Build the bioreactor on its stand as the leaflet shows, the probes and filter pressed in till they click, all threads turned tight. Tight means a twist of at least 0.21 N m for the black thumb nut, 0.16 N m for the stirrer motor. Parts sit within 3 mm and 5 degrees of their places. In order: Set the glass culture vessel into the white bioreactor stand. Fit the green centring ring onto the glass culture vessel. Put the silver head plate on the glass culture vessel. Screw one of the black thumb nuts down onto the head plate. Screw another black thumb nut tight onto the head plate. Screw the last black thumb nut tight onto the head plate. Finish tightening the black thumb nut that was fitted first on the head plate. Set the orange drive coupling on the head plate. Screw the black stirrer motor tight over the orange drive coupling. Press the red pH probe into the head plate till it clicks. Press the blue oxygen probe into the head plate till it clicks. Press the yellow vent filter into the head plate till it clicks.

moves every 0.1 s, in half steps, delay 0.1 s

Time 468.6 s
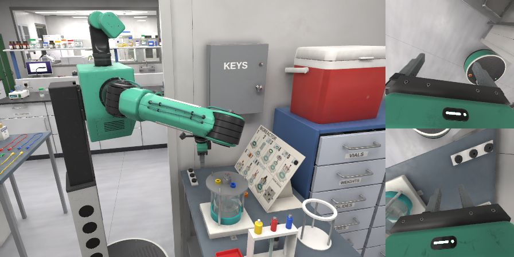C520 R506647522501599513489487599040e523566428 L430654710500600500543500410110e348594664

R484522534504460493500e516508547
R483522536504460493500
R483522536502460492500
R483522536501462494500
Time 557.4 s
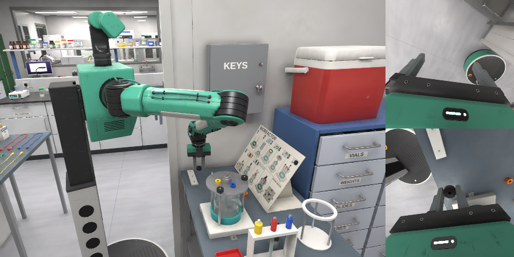C520 R504650513500600501599500512027e526551433 L430654710500600500543500410110e348594664

R518454437499462502500e461480420
R518456437499462502500e453494414
R518454437500462500500
R519456435498462499500
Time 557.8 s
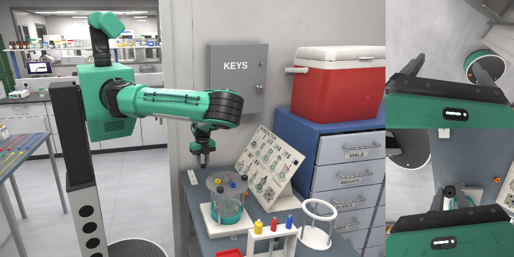C520 R508639498500600501591500542027e514547410 L430654710500600500543500410110e348594665

R519458435498462499500
R521458436497464501500
R521458436499464502500
R518462441500466500500
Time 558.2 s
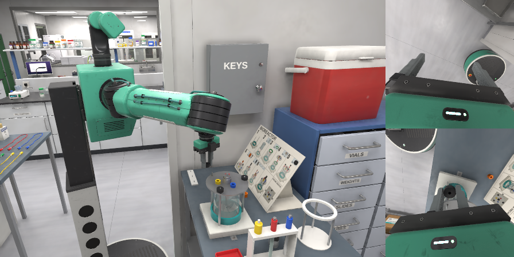C520 R513630485500600500577500564027e502546395 L430654710500600500543500410110e348594664

R513468446500468500500
R511478458498476499500
R508486472498484499500
R505494487
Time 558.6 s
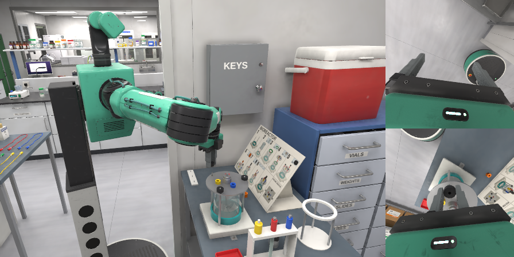C520 R515625476500600501563499578027e493547388 L430654710500600500543500410110e348594664

hold
hold
R496498498
hold
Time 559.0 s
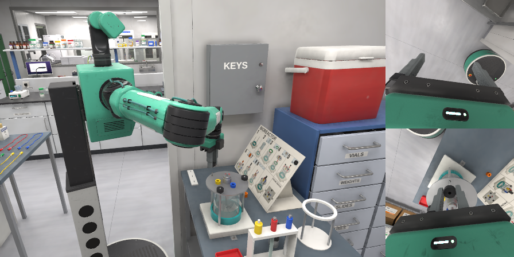C520 R516624475501600500560500580027e492547387 L430654710500600500543500410110e348594664

R496502498
R498508499502500501500
R498510499
R498510499
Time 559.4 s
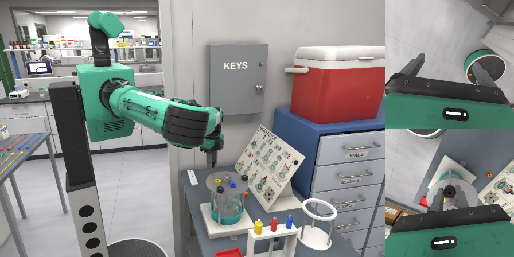C520 R516625475500600501560499580027e492548387 L430654710500600500543500410110e348594665

R498510499
R499510497
R499508497
R498508499
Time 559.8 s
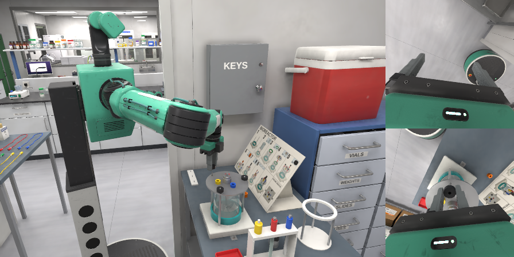C520 R516627475500600501560499580027e492548387 L430654710500600500543500410110e348594665

R498510499
R499510497
R499510497
R496510498
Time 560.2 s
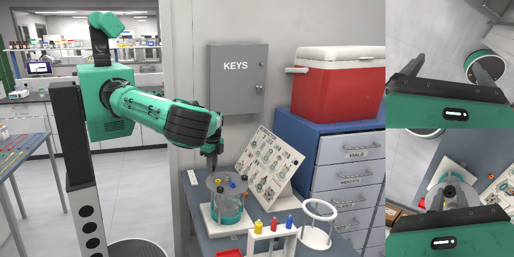C520 R516630475500600501560499580027e493548388 L430654710500600500543500410110e348594665

R496510498
R496510498
R499508497
R498508499
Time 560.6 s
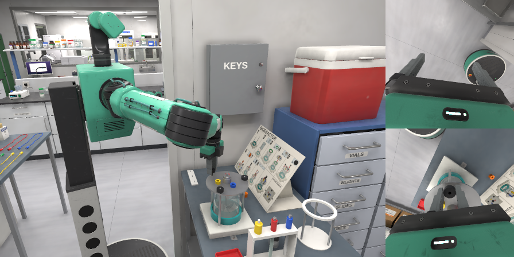C520 R516632475500600501560499580027e494548388 L430654710500600500543500410110e348594665

R498510499
R498510499
R498510499
R498508499
